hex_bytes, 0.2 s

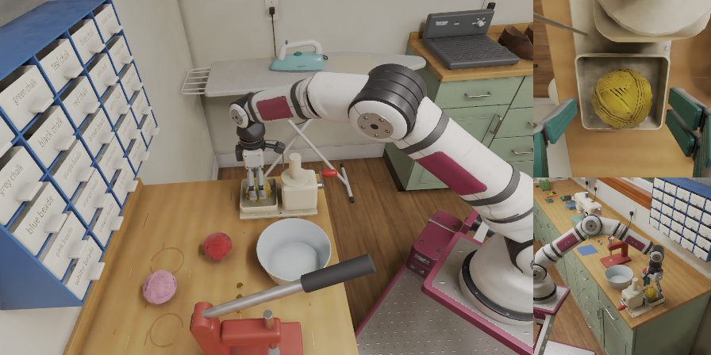R -73 643 668, 1 100 1, 2 1 -100, 100. Camera 724, -5 68 73, 100 7 0

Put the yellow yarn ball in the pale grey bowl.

7FD8098C58008008002AB
